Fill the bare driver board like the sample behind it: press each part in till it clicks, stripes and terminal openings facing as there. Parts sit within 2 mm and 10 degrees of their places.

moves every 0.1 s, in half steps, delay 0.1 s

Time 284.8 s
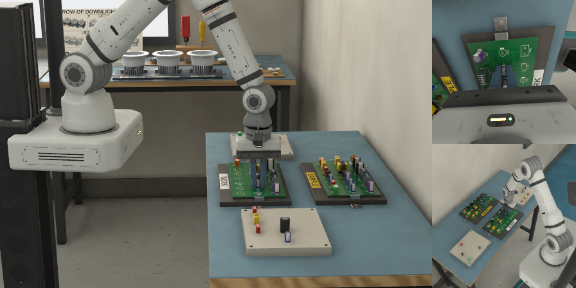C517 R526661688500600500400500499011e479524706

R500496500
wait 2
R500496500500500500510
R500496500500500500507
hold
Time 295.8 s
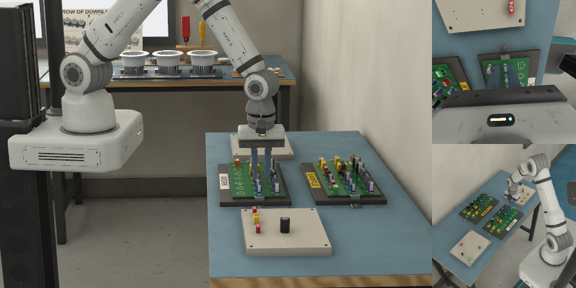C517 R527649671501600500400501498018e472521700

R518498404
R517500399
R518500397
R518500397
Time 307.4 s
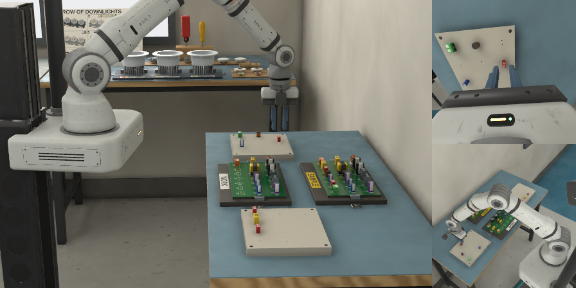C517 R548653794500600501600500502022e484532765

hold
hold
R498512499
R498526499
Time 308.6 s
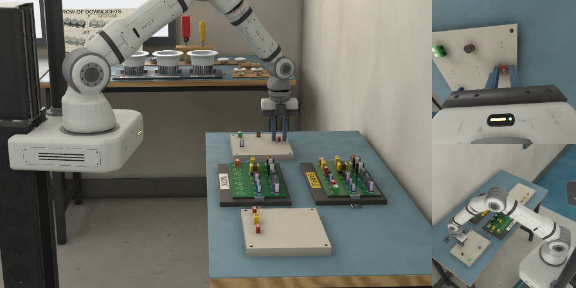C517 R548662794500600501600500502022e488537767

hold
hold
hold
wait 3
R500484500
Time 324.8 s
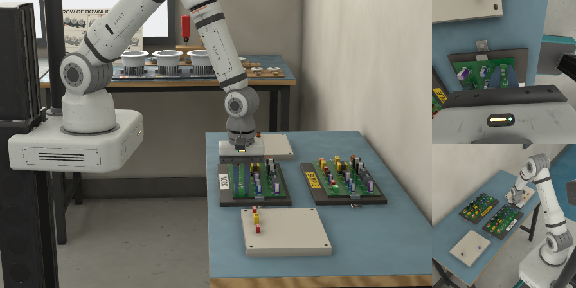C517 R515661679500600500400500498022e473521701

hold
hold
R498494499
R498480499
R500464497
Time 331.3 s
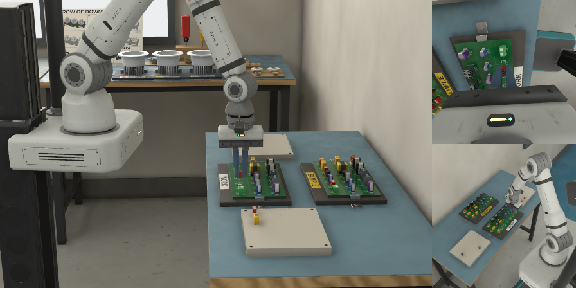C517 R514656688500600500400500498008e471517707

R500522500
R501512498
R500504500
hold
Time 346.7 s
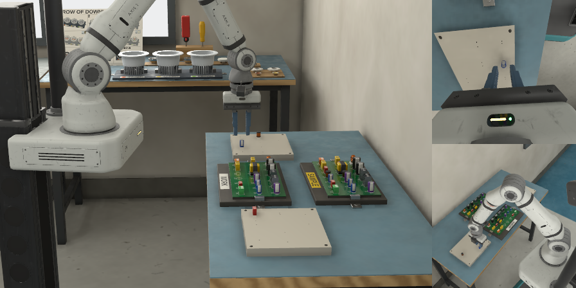C517 R518653780500600500400500498026e471516759

hold
hold
R500514500
R500528500
R502536501
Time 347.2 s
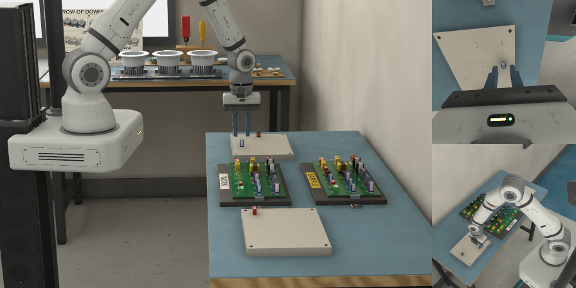C517 R518655780500600500400500498026e472517760

R500534500
R500526500
R500516500
hold
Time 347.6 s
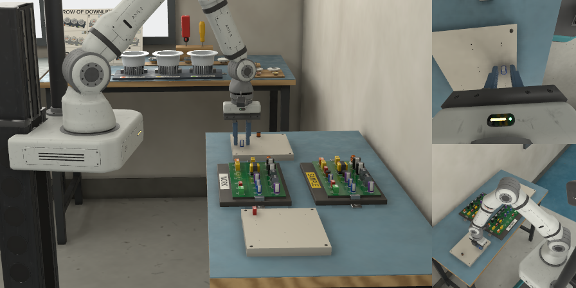C517 R518661780500600500400500498026e476522762

R500502500
R500500500500500500474
hold
hold
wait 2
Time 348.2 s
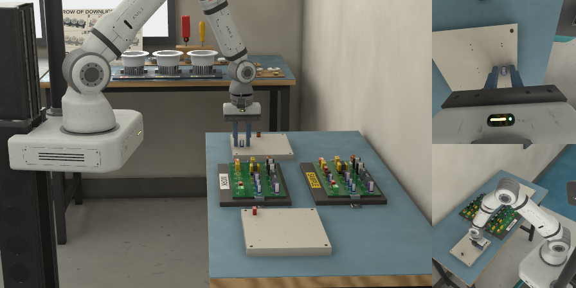C517 R518662780500600500400500498020e476522762

hold
hold
hold
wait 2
R500484500
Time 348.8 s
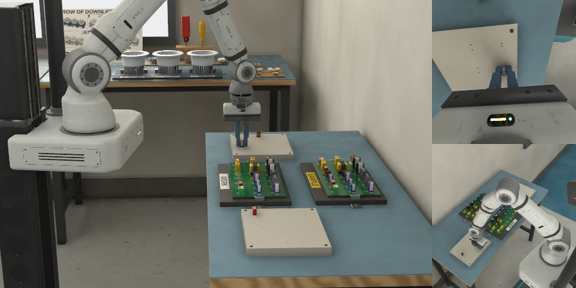C517 R518662780500600500400500498011e476522762

R500468500
R498450496
R497442490
R499444474
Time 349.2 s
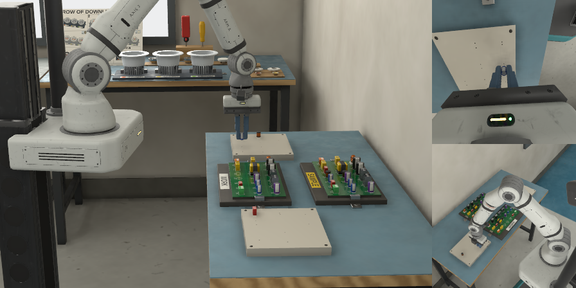C517 R518654780500600500400500498011e473518760

R497454453
R495474429
R495490409
R494500396
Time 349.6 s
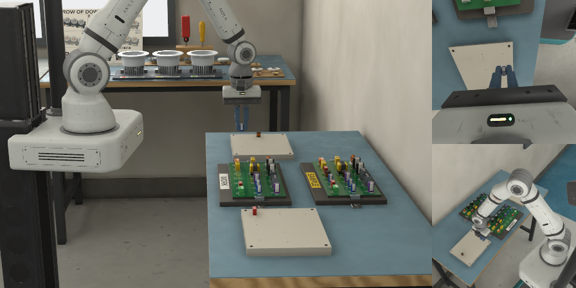C517 R518646766500600500400500498011e467511750

R494500389
R493500388
R493500388
R493500388
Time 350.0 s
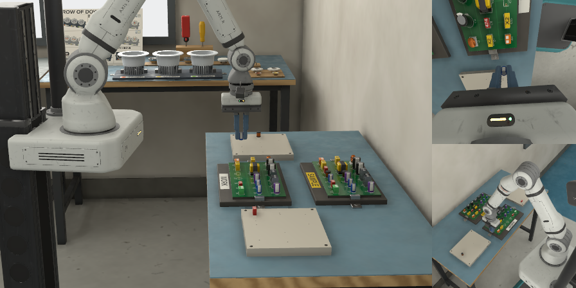C517 R516646743500600501400500498011e466509738

R493500388
R494500386
R496500388
R493500391
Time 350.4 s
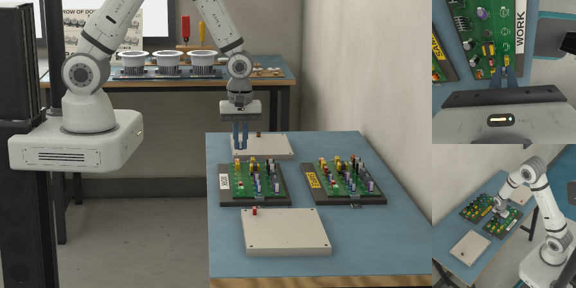C517 R515646722500600501400500498011e466509729

R494502396
R495512412
R497524433
R498536459
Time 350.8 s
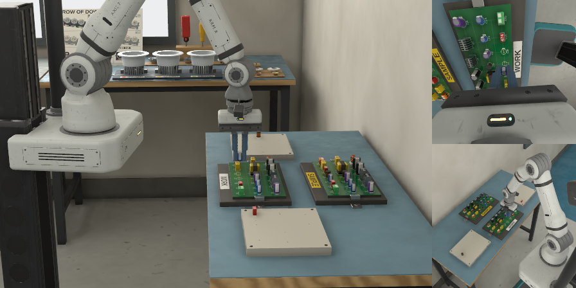C517 R514648702500600501400500498011e466510717

R498542479
R500540493
R501532498
R500522500
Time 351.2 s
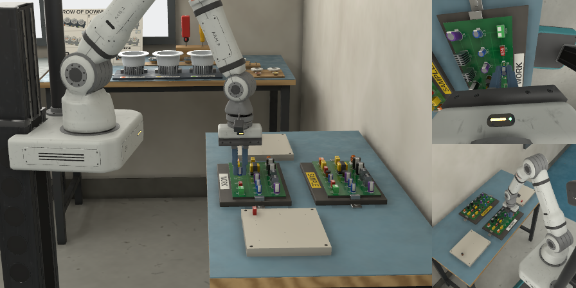C517 R514656697500600500400500498011e471515712

R500512500
R500506500
hold
hold
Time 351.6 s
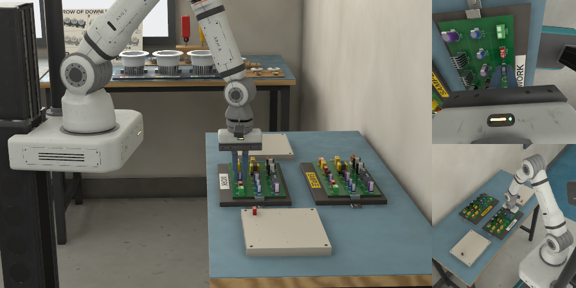C517 R514659697500600500400500498011e473517711

hold
R500502500
R500506500
R500510500
R498512499
hold
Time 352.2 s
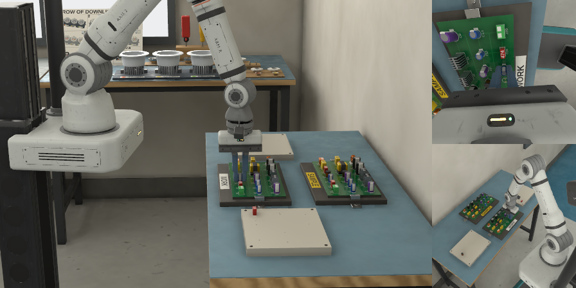C517 R514660697500600500400500498011e475519711

hold
R500504500
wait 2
R500508500
R500512500
R500516500
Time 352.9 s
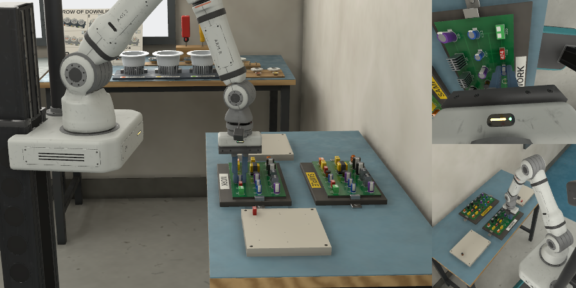C517 R514661697500600500400500498011e475519711

R500516500
R500512500
R500508500
R500502500
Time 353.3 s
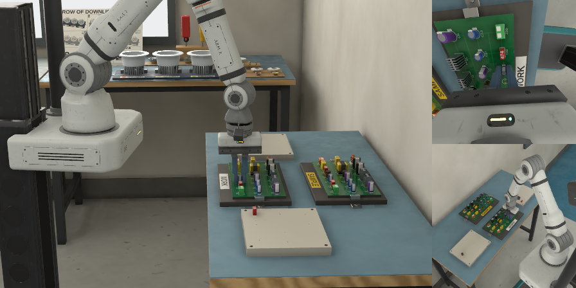C517 R514661697500600500400500498011e475519711

R500496500
R500494500
hold
hold
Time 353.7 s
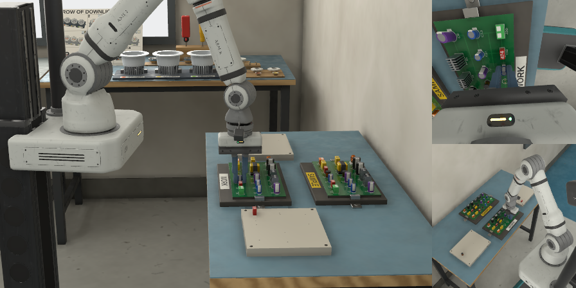C517 R514661697500600500400500498011e475519711

R500494500500500500510
R500494500500500500507
hold
hold
R498494499
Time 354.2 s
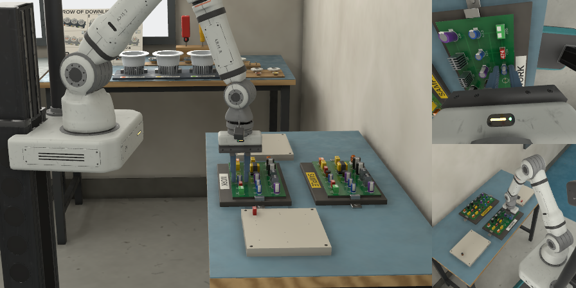C517 R514660697500600500400500498019e474518711

R498482499
R500466497
R500452493
R501452478
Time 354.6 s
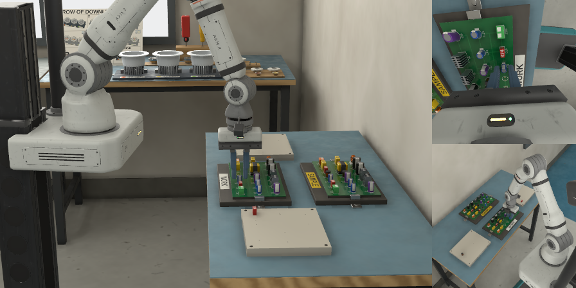C517 R514657697500600500400500498018e472516712

R505464456
R510480433500500500504
R512492412
R513498398
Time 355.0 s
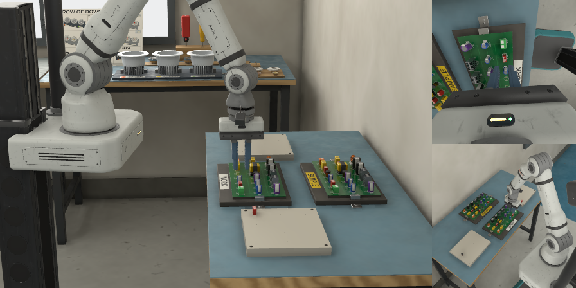C517 R515649689500600500400500498018e467513709

R513500391
R514500389
R515500392
R513504401
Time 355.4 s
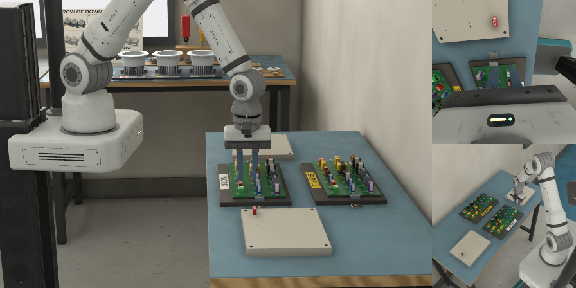C517 R518649667500600501400500498022e468518698

R510512415498500499500
R508516439
R506518462
R504514481
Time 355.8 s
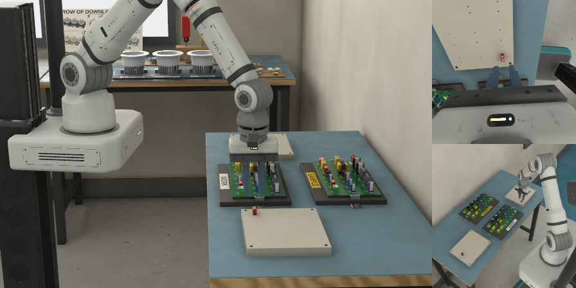C517 R521651649500600501400500498022e469525688

R502508494
R500502500
hold
hold
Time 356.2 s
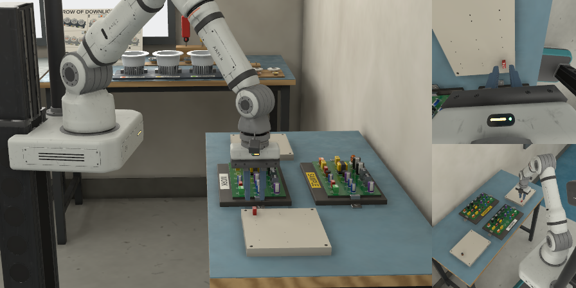C517 R521653646501600500400501498022e470527686

R500500500
hold
R500508500
R500520500
R500532500
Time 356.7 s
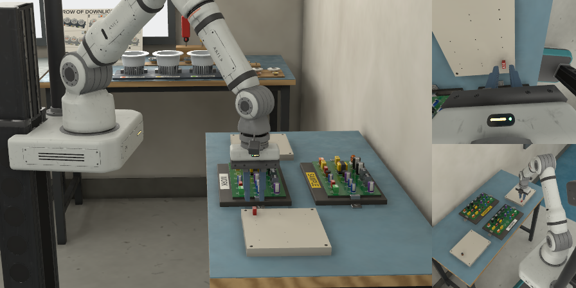C517 R521655646501600500400501498022e471528686

R500536500
R500532500
R500522500
R502510501
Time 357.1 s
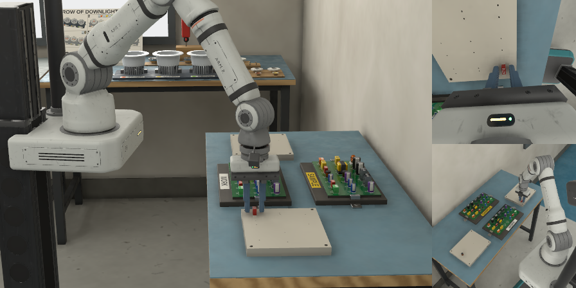C517 R521661646500600500400500498022e473531684

hold
hold
R498500499500500500478
hold
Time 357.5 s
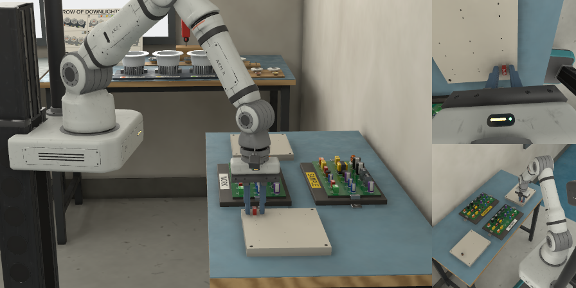C517 R521662646501600500400501498022e473532684

hold
hold
hold
hold
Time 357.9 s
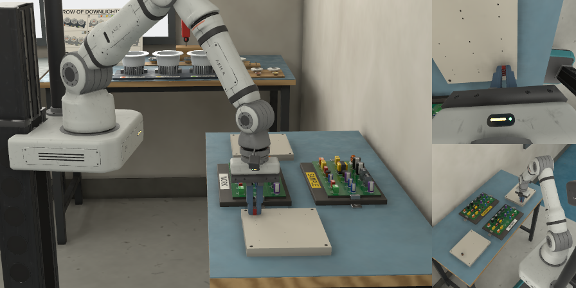C517 R521662646501600500400501498008e473532684

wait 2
R500486500
R500468500
R499450504
R499440509
R497442525
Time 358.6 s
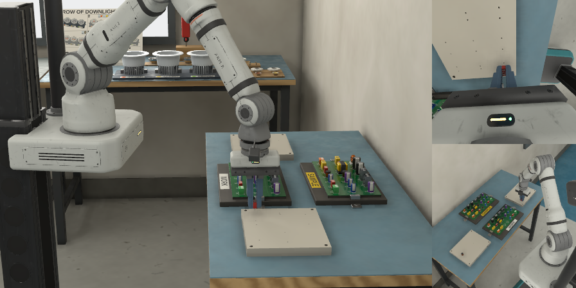C517 R521654647501600500400501498008e470527687

R495454544
R494474570
R492490588
R490498602
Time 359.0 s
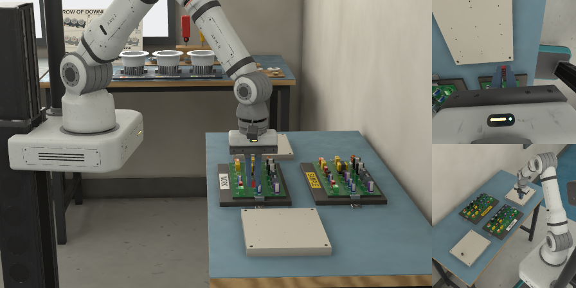C517 R520646655501600500400501498008e467521693

R488500608
R487500609
R488500611
R490500609
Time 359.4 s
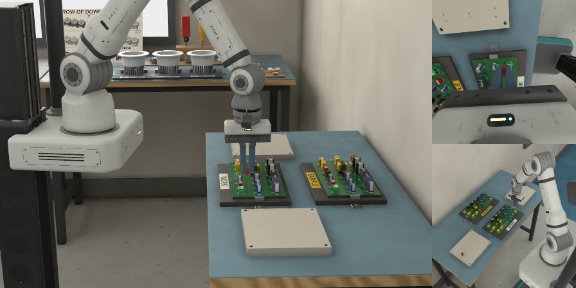C517 R518646677501600499400501498008e466514704

R490500609
R489500606
R488500601
R490512585
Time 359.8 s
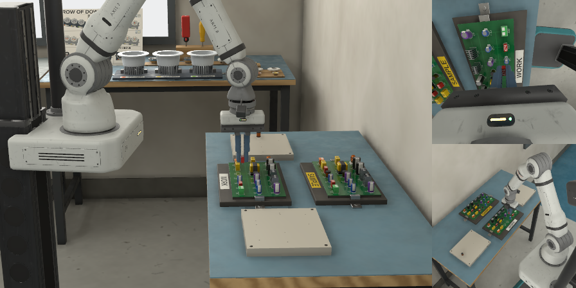C517 R516646700500600499400500498008e466510716

R494524565
R496536542
R499542522
R500540507
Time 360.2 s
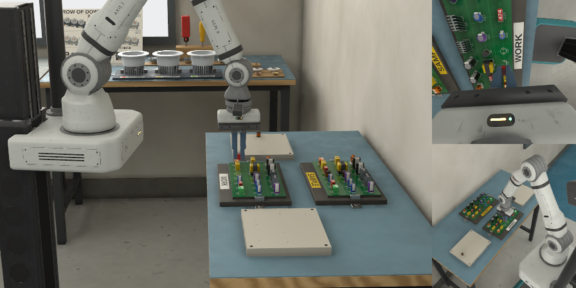C517 R514652715500600500400500498008e470512723

R499532502
R500520500
R500512500
R500506500
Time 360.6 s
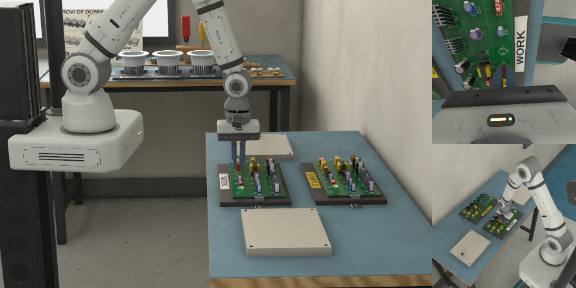C517 R514658716500600500400500498008e474516722

hold
hold
hold
R500502500
R500506500
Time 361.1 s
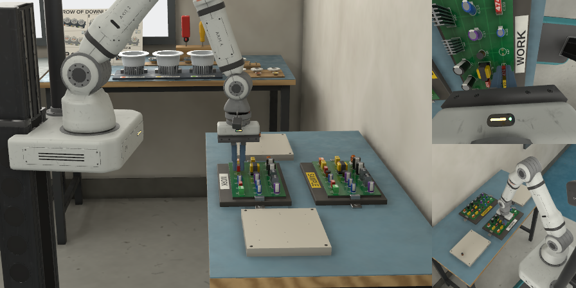C517 R514659716500600500400500498008e474516722

R500510500
R500512500
R500510500
hold
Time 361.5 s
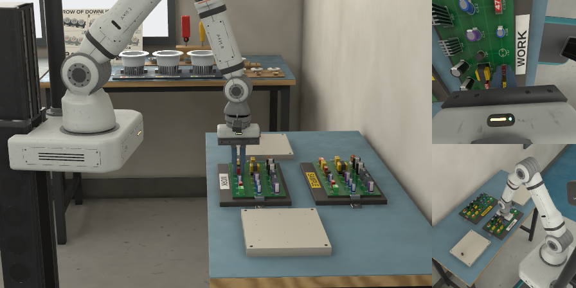C517 R514661716500600500400500498008e476517722

hold
R500510500
R500516500
R500520500
R500520500
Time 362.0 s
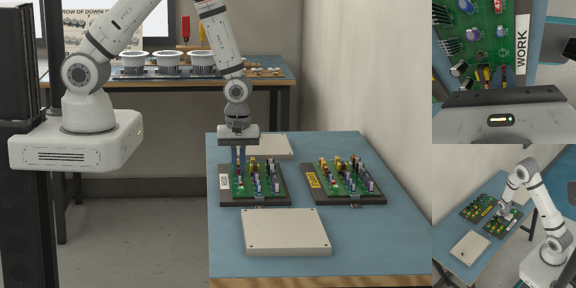C517 R514661716500600500400500498008e476517722

R500516500
R500510500
R500502500
R500496500
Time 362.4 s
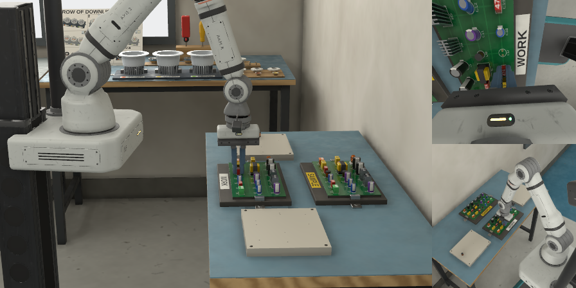C517 R514661716500600500400500498008e476517722

R500494500
hold
hold
R500494500501500498510
R500494500501500498507
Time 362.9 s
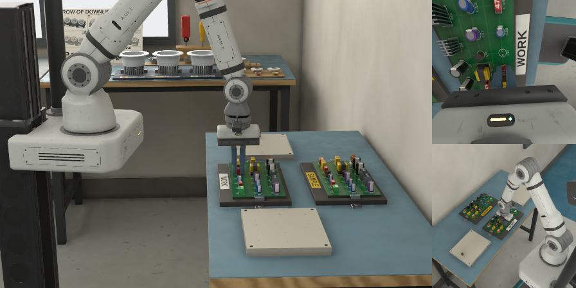C517 R514661716500600500400500498008e476517722

hold
hold
R498494499
R498482499
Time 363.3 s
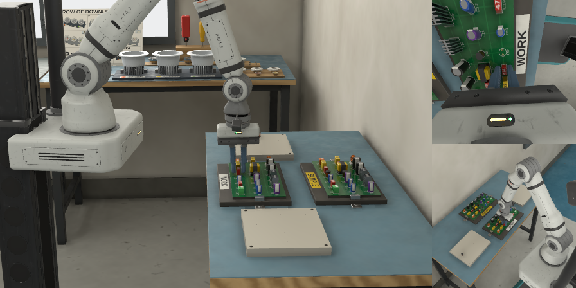C517 R514660716501600500400501498015e475516722

R499466502
R500452507
R505452521
R509464539
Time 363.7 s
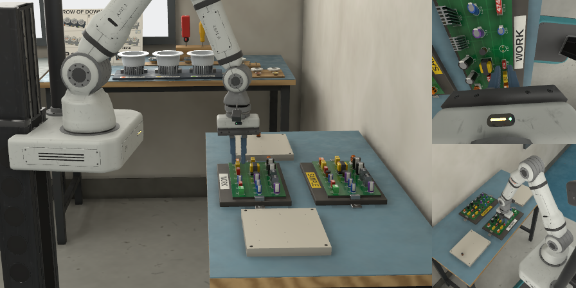C517 R514651717501600500400501498015e469511724

R514480562499500502512
R517492582
R522498595
R523500601
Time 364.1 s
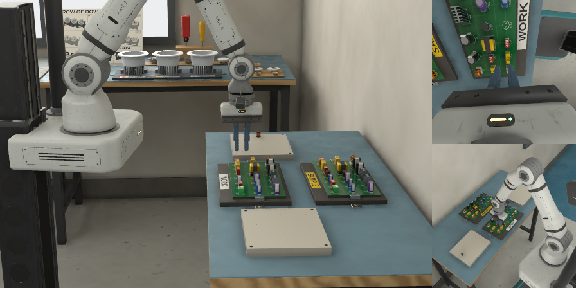C517 R518648733500600500400500498024e469510733

R522500603
R522500603
R522500603
R523500604
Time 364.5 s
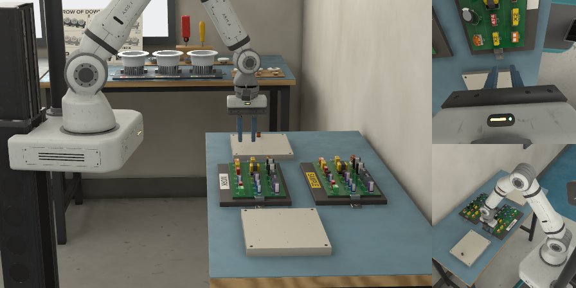C517 R522649755500600499400500498027e471513745

R523500604
R523498604
R522498603
R522500603
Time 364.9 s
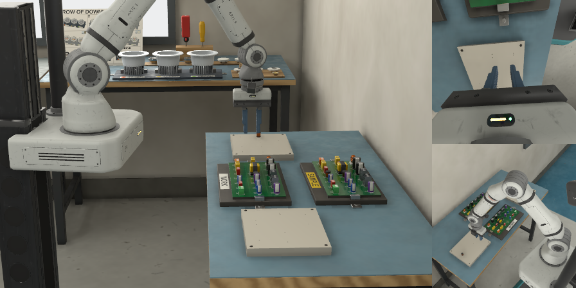C517 R526648774500600499400500498027e472516754

R523500601
R523500601
R520504591
R515512578
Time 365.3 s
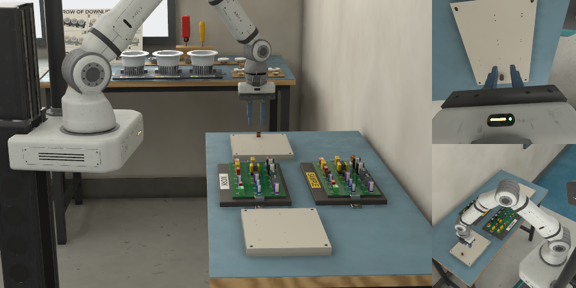C517 R531649798500600499400500498027e475523767

R513516557
R510518534
R503514517
R501508506
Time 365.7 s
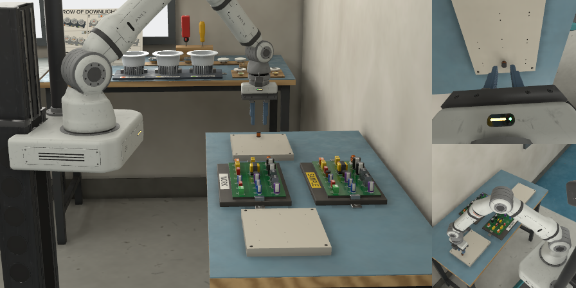C517 R533652806500600500400500498027e476527772

hold
hold
hold
R498514499
R498528499
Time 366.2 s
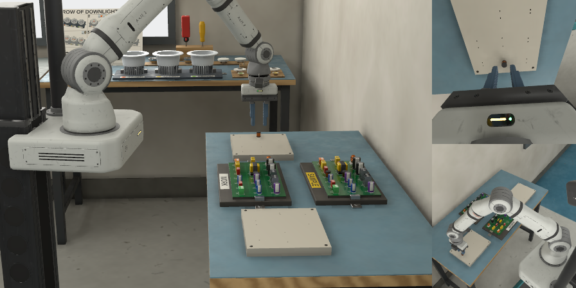C517 R533653807500600500400500498027e477528773

R500536500
R500534500
R500528500
R500516500
